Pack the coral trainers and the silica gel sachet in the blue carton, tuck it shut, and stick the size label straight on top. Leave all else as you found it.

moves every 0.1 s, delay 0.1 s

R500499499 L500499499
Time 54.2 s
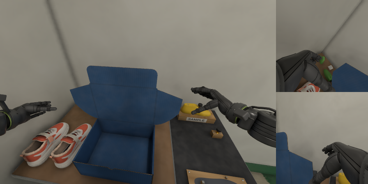C535 R553570335427551545523457587080t513490603i518589604m503590605r489590602l476588586e627555238 L409579338567537564573475437081t513510603i518411604m503411605r489410602l476412586e392610241 E493534

B498495500
B494483500
B489469500
B485458500
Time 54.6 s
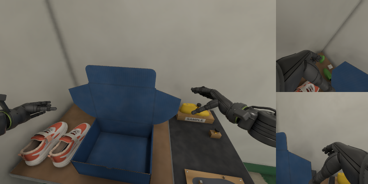C535 R554569335427552545523457587080t513490603i518589604m503590605r489590602l476588586e628555238 L410580338568537564573474437081t513510603i518411604m503411605r489410602l476412586e392610241 E493534

L506497498 B484454499
B485458499
B489469500
B495485500
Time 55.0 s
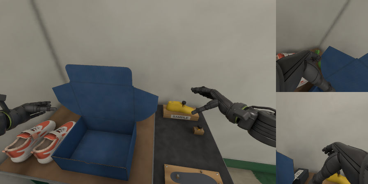C535 R553570336426551545523457587080t513490603i518589604m503590605r489590602l476588586e624555239 L409578338567538564574475437081t513510603i518411604m503411605r489410602l476412586e388610242 E493534

hold
hold
hold
hold
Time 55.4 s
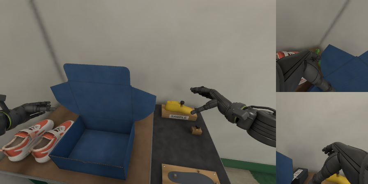C535 R553569335427552545523457587080t513490603i518589604m503590605r489590602l476588586e628555238 L409580338568537564573474437081t513510603i518411604m503411605r489410602l476412586e393610241 E493534

hold
hold
hold
hold
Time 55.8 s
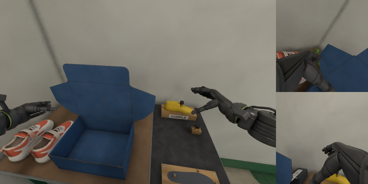C535 R553569335427551545523457587080t513490603i518589604m503590605r489590602l476588586e627555238 L409579338567537564573475437081t513510603i518411604m503411605r489410602l476412586e391610241 E493534

hold
hold
hold
R500498499 L500498499
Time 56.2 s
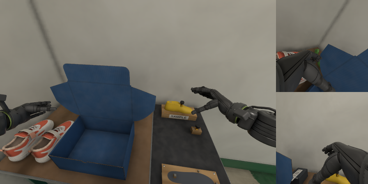C535 R553569335427551545523457587080t513490603i518589604m503590605r489590602l476588586e627555238 L409579338567537564573475437081t513510603i518411604m503411605r489410602l476412586e392610241 E493534

R500494499e500494501 L500494499e500494500
R500488499e500489501 L500488499e500488500
R500482499e500482501 L500482499e500482500
R500477499e500478501 L500477499e500478500
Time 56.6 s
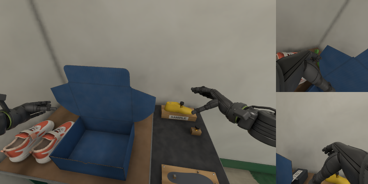C535 R553569335427551545523457587080t513490603i518589604m503590605r489590602l476588586e627555238 L409579338567537564573475437081t513510603i518411604m503411605r489410602l476412586e391610241 E493534

R500472499e500474501 L500473499e500474501
R500468499e500472500 L500468499e499471503
R500468499e500472500 L500468499e499471503
R500469498e500472500 L500469499e499472502
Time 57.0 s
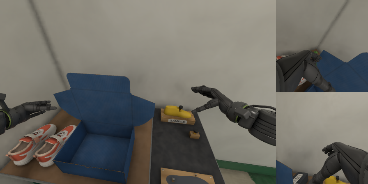C535 R553568336427551545523457587080t513490603i518589604m503590605r489590602l476588586e627556238 L409578338567537564573475437081t513510603i518411604m503411605r489410602l476412586e391611242 E493534

R500471499e500473501 L500471499e499473501
R500474499e500474501 L499474499e500474500
R500474499e500475501 L499474498e500475500
R499475499e500475501 L500475499e500476500
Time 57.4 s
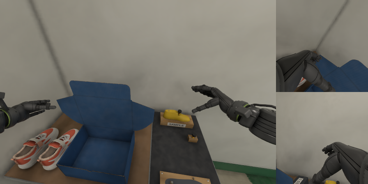C535 R553568336427551545523457587080t513490603i518589604m503590605r489590602l476588586e627556238 L409577338567537564573475437081t513510603i518411604m503411605r489410602l476412586e391610242 E493534

R499475498e500476501 L500476499e500476500
R500476498e500476501 L500476499e501476500
R500474499e500475500 L500475499e501475500
R500473499e500474501 L500473498e500474500
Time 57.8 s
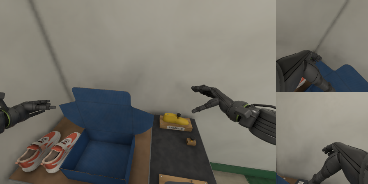C535 R553568335427551545523457587080t513490603i518589604m503590605r489590602l476588586e627556238 L409577338567537564573475437081t513510603i518411604m503411605r489410602l476412586e391610242 E493534

R500474499e500475501 L500474498e500474500
R500474499e500475501 L500473499e500474500
R500473499e500474501 L500473499e500474500
R500473499e500474501 L500473499e500474500
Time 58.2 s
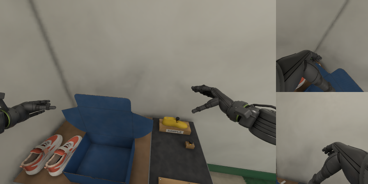C535 R553568336427551545523457587080t513490603i518589604m503590605r489590602l476588586e627555238 L409577338567537564573475437081t513510603i518411604m503411605r489410602l476412586e391609242 E493534

R500474498e500474501 L500474499e500474500
R500474498e500474501 L500474499e500474500
R500473498e500474501 L500474499e500474500
R500473499e500474501 L500473498e500474500
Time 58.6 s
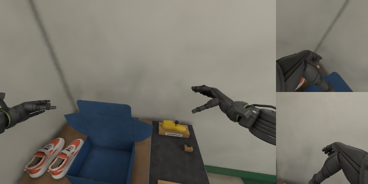C535 R553568335427551545523457587080t513490603i518589604m503590605r489590602l476588586e627555238 L409577338567537564573475437081t513510603i518411604m503411605r489410602l476412586e391609242 E493534

R500473499e500474501 L500473498e500474500
R500474499e500474501 L499473498e500474500
R500476499e500475501 L499476499e501476499
R500480499e500477501 L500481499e502478497
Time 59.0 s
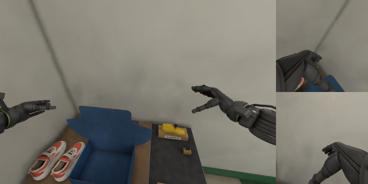C535 R553568335427551545523457587080t513490603i518589604m503590605r489590602l476588586e627556238 L409577338567537564573475437081t513510603i518411604m503411605r489410602l476412586e391610242 E493534

R499486499e500483501 L500487499e502484498
R499492498 L500492499e501491499
hold
L500498499
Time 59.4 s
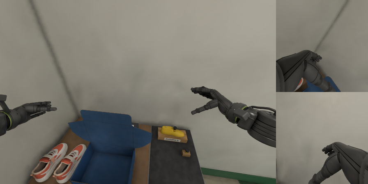C535 R553570335427551545523457587080t513490603i518589604m503590605r489590602l476588586e627555238 L409579338568537564573475437081t513510603i518411604m503411605r489410602l476412586e392610241 E493534

hold
hold
L506509494501503506500e492495486
L512518490502507513500e489494476
L517526486502509517500e492497472
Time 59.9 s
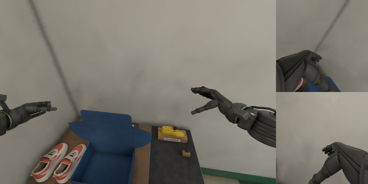C535 R553570335427551545523457587080t513490603i518589604m503590605r489590602l476588586e627555238 L410580338567538563573476436081t513510603i518411604m503411605r489410602l476412586e391610240 E493534

L518527485503510519500
R500499499 L518528485503510519500
L519528486503510519500
L519529486502510518500
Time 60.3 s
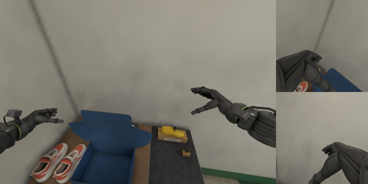C535 R553570335427551545523457587080t513490603i518589604m503590605r489590602l476588586e627555238 L417591333564552557568497427081t513510603i518411604m503411605r489410602l476412586e389610229 E493534

L519529486502510518500
L519529486502510519500
L519528486502510519500
L519528486502510519500
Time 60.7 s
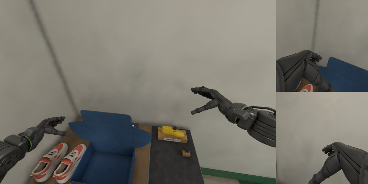C535 R553570336427551545523457587080t513490603i518589604m503590605r489590602l476588586e627555238 L423602328556565551558513420081t513510603i518411604m503411605r489410602l476412586e390611222 E493534

L519528486502510518500e506505485
L519529486502510518500e507505485
L519529486502510518500e506504485
L519528485503510519500e505503486
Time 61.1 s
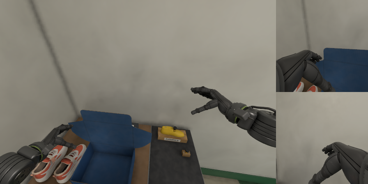C535 R553570336427551545523457587080t513490603i518589604m503590605r489590602l476588586e627555238 L429611324548574547545525415081t513510603i518411604m503411605r489410602l476412586e392612218 E493534

L519528485503510519500
L519529485502510519500
L519529486502510518500
L519529486502510518500
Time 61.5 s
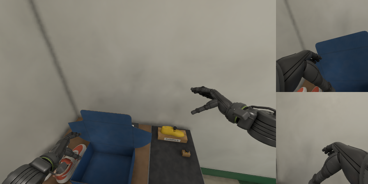C535 R553569336427551545523457587080t513490603i518589604m503590605r489590602l476588586e627555238 L435622320535582545528537411081t513510603i518411604m503411605r489410602l476412586e394614213 E493534

L519530485502510519500
L520529485502510519500
L520530485502510519500
L520529485503510518500
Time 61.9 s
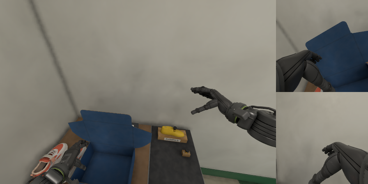C535 R553570336427551545523457587080t513490603i518589604m503590605r489590602l476588586e627555238 L441632315521587544508543410081t513510603i518411604m503411605r489410602l476412586e397616210 E493534

L518528486502510517500
L513519489501507512500
hold
hold
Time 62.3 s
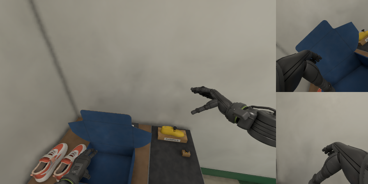C535 R553569336427551545523457587080t513490603i518589604m503590605r489590602l476588586e627555238 L447642311507589545488545412081t513510603i518411604m503411605r489410602l476412586e400618207 E493534

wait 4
L499499499
hold
hold
hold
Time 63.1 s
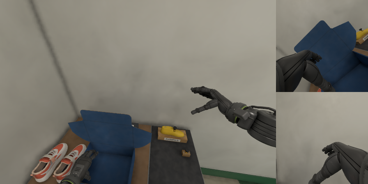C535 R553569336427551545523457587080t513490603i518589604m503590605r489590602l476588586e627555238 L447642310507589545487545412081t513510603i518411604m503411605r489410602l476412586e400618207 E493534

R495502499501499498500
R488506500501496494500
R479511501502493490500 L499500499
R470517502504490487500
R461522502506487484500
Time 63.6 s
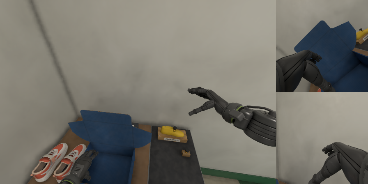C535 R548572336429556542515454587080t513490603i518589604m503590605r489590602l476588586e627556244 L447642310506589545487545412081t513510603i518411604m503411605r489410602l476412586e400618207 E493534

R453527500507485482500
R447530497509483482500e489525546 Le500500499
R443533493511482483500e484537546
R442534490512482486500e480551541
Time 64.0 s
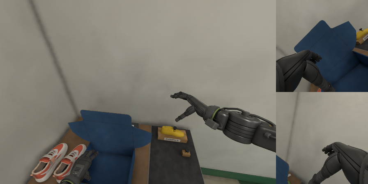C535 R535581336434566536492447584080t513490603i518589604m503590605r489590602l476588586e625560256 L447643310506589544487545412081t513510603i518411604m503411605r489410602l476412586e400618207 E493534

R444533488513484488500e475563533
R450532487513488491500e470573520
R458531488513492493500e466580505
R469532490512498494500e462583488
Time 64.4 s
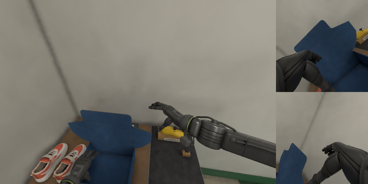C535 R515593333438571533467438571080t513490603i518589604m503590605r489590602l476588586e617581268 L447643310506589544487545412081t513510603i518411604m503411605r489410602l476412586e400618206 E493534

R482534493510503494500e459582470
R496539495507508494500e457576454
R510544496503512492500e456567441
R522550495500514490500e456555433
